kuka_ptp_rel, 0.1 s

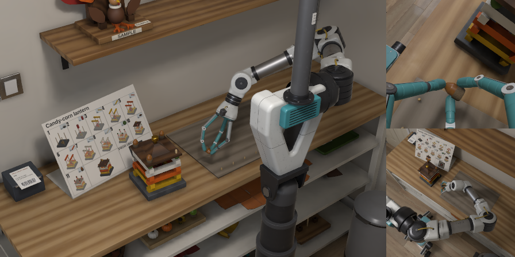R joints 86 46 -115 106 -76 40 -137, 422 -4 100, -5 52 -85, 100 7 -2, 21, tips 0 -15 198, 15 9 199, -15 8 199. Torso joints 431. Base. Camera -1100 1053 1482, 69 -45 -57, -54 -84 0

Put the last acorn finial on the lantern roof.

PTP_REL {A1 -2.16, A2 1.05, A3 1.39, A4 0.00, A5 3.63, A6 -1.46, A7 0.17}
GRIP(6.4)
